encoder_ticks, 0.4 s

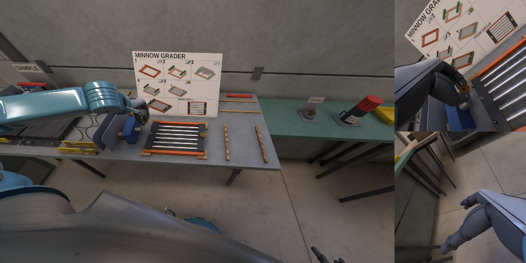R joints -29 74 -54 124 -49 -76 -132, 212 -399 783, 84 22 -49, 0 -91 -42, 96, tips 15 -12 123, 21 106 124, 4 106 125. L joints 47 81 -52 133 41 -74 74, 426 359 959, 1 0 -100, -95 -31 -1, 18, tips 15 -29 124, 24 -62 126, 7 -61 125. Torso joints 320. Base. Head 18 52. Camera 135 24 1368, 58 19 -79, 32 -95 0
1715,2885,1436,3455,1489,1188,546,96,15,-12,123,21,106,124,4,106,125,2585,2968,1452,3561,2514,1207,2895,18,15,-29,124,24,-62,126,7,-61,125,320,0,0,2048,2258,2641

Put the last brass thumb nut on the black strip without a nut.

1715,2885,1436,3455,1489,1188,547,96,15,-12,123,21,106,124,4,106,125,2567,2892,1436,3576,2442,1065,3038,3,17,-44,120,23,-54,124,6,-55,123,320,0,0,2048,2257,2641
